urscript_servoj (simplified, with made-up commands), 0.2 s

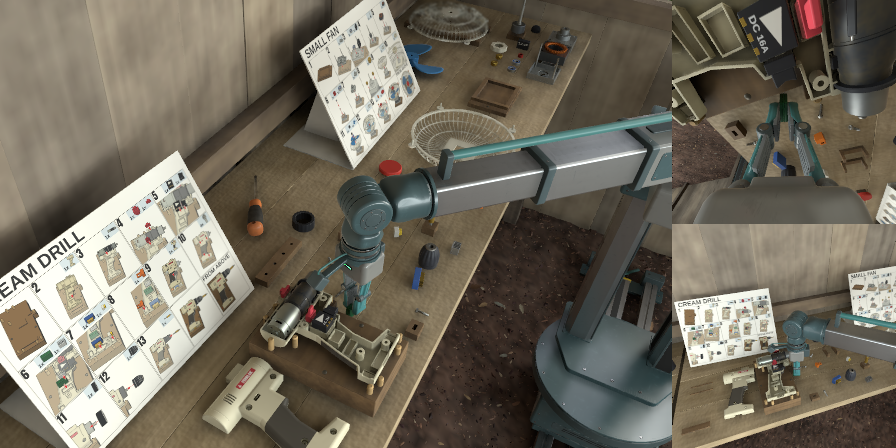R joints 43 90 177 177 0 -91 -25, 646 -553 55, -1 0 -100, -31 -95 0, 9. Torso joints 607. Base. Camera 1345 -275 920, -67 -31 -67, -46 89 5
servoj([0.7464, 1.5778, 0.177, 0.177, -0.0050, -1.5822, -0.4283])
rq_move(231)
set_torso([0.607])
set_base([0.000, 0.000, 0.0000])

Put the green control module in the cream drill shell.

servoj([0.7039, 1.6510, 0.188, 0.188, -0.0055, -1.6553, -0.5053])
rq_move(255)
